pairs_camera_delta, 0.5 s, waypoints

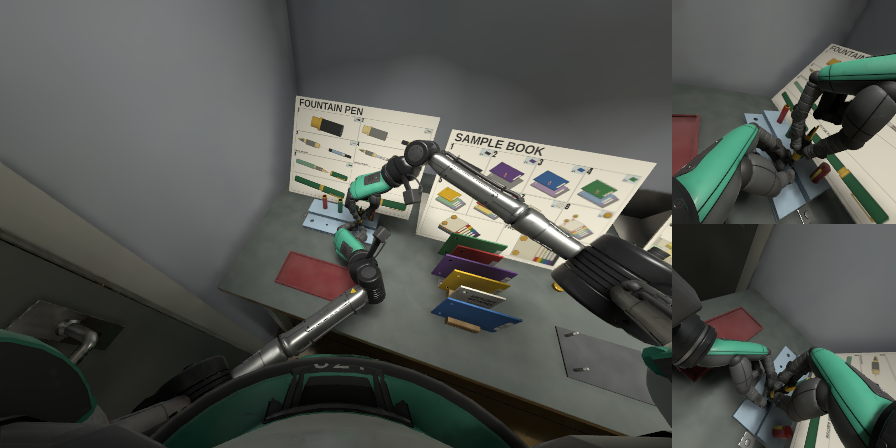R 68 -24 604, 0 61 79, -99 -12 9, 2, tips 15 38 124, 24 54 125, 6 57 126, -10 43 56, -22 41 51. L 65 12 649, 42 -30 86, 88 38 -29, 1, tips 15 -37 124, 24 -52 125, 6 -55 125, -10 -40 64, -21 -39 57. Base. Head 1 50. Camera 572, 0 -60 -80

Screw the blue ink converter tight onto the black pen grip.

R: position x=+1 y=-1 z=+0 rotation rx=+0.1 ry=+0.2 rz=+0.3 grip=-2 thumb thumb_x=+1 thumb_y=+8 thumb_z=-3 index index_x=-1 index_y=-4 index_z=-2 middle middle_x=+0 middle_y=-6 middle_z=-3 ring ring_x=+0 ring_y=+0 ring_z=+0 little little_x=+1 little_y=+0 little_z=+1 | L: position x=-1 y=+0 z=+1 rotation rx=-0.2 ry=-0.3 rz=+0.3 grip=-1 thumb thumb_x=+2 thumb_y=-14 thumb_z=-5 index index_x=-2 index_y=+6 index_z=-2 middle middle_x=+0 middle_y=+6 middle_z=-3 ring ring_x=+0 ring_y=-1 ring_z=-7 little little_x=+0 little_y=-2 little_z=-5 | base forward=+0 left=+0 turn_left=-0.1 | head pan=-0.1 tilt=+0.0
